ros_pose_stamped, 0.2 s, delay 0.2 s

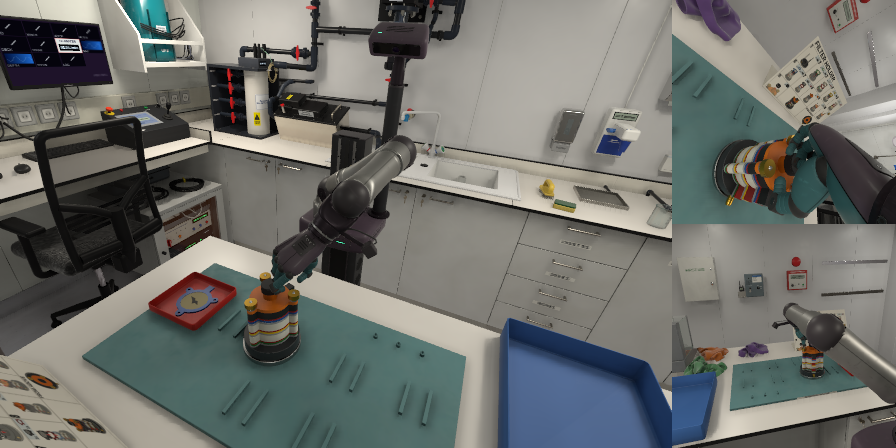R 610 164 195, -12 -33 -94, 95 -32 -1, 20, tips 17 22 106, 17 72 108, 7 43 74, -10 40 66, -21 39 60. Base. Camera 1087 473 661, -81 -35 -47, -43 90 6
pose: {position: {x: 0.6101, y: 0.1641, z: 0.1953}, orientation: {x: 0.800, y: 0.574, z: -0.145, w: 0.101}}
gripper: {position: 0.0205}
thumb: {thumb_x: 0.0169, thumb_y: 0.0221, thumb_z: 0.1064}
index: {index_x: 0.0166, index_y: 0.0718, index_z: 0.1079}
middle: {middle_x: 0.0066, middle_y: 0.0433, middle_z: 0.0743}
ring: {ring_x: -0.0099, ring_y: 0.0402, ring_z: 0.0662}
little: {little_x: -0.0211, little_y: 0.0392, little_z: 0.0595}
base: {forward: 0.0000, left: 0.0000, turn_left: 0.000}

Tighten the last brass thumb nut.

pose: {position: {x: 0.6326, y: 0.1471, z: 0.2046}, orientation: {x: 0.521, y: 0.836, z: -0.095, w: 0.145}}
gripper: {position: 0.0210}
thumb: {thumb_x: 0.0170, thumb_y: 0.0220, thumb_z: 0.1065}
index: {index_x: 0.0169, index_y: 0.0723, index_z: 0.1081}
middle: {middle_x: 0.0066, middle_y: 0.0433, middle_z: 0.0744}
ring: {ring_x: -0.0100, ring_y: 0.0400, ring_z: 0.0654}
little: {little_x: -0.0216, little_y: 0.0393, little_z: 0.0590}
